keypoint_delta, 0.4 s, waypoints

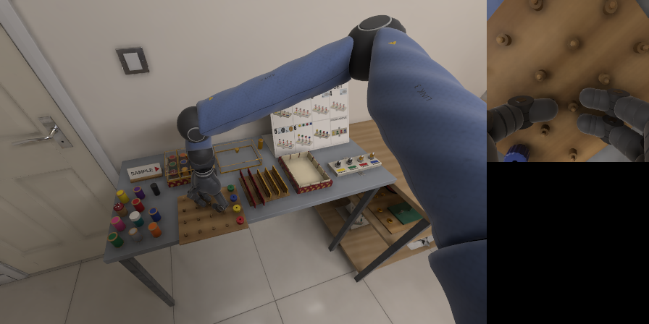R -125 637 435, -1 100 -1, -85 0 53, 21, tips 0 -22 159, 15 21 160, -15 21 160. Base. Head 4 43. Camera 653, 0 69 73, 100 0 0

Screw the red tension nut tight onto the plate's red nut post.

R500502500496500502504500497t500503500i500499500m500499500 B500500500 E500500
